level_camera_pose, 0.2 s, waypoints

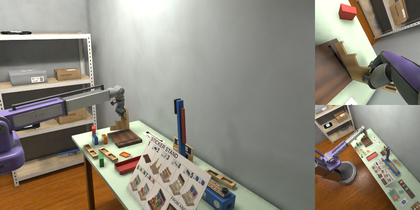R -244 676 1713, 51 86 -11, -58 43 69, 0, tips 15 40 122, 20 58 122, 3 54 123, -13 50 119, -28 53 107. Base. Camera 797, 0 31 95, 100 -1 0
R439669678551586489442543569000t500500500i500500500m500500500r500500500l500500500 B500500500

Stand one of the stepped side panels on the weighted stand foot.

R439670679551586489442543569001t500519492i500491497m501493497r501499500l500500501
